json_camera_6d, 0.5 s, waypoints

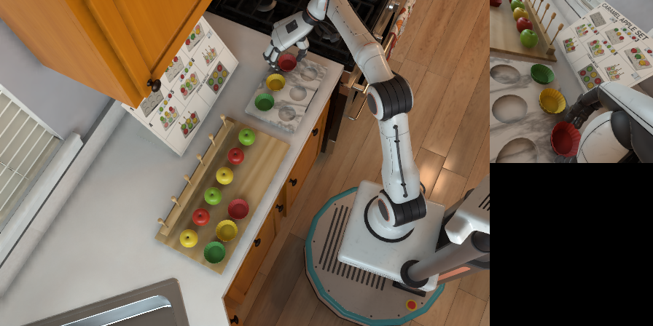R 152 -366 1640, 5 36 93, -96 26 -4, 61, tips 21 24 176, 34 107 178, 9 107 178, -14 61 80, -31 60 72. Base. Camera 1460, -8 -35 -93
{"arm": {"position": [0.152, -0.366, 1.640], "rotation": [0.257, 0.896, -0.362, -0.965, 0.259, -0.043], "gripper": 0.061, "thumb": [0.021, 0.024, 0.176], "index": [0.034, 0.107, 0.178], "middle": [0.009, 0.107, 0.178], "ring": [-0.014, 0.061, 0.080], "little": [-0.031, 0.060, 0.072]}, "base": [0.000, 0.000, 0.000]}

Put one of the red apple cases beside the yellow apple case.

{"arm": {"position": [0.152, -0.366, 1.642], "rotation": [0.257, 0.896, -0.361, -0.965, 0.260, -0.043], "gripper": 0.061, "thumb": [0.021, 0.024, 0.176], "index": [0.034, 0.107, 0.178], "middle": [0.009, 0.107, 0.178], "ring": [-0.014, 0.061, 0.079], "little": [-0.031, 0.060, 0.072]}, "base": [0.000, 0.000, 0.000]}
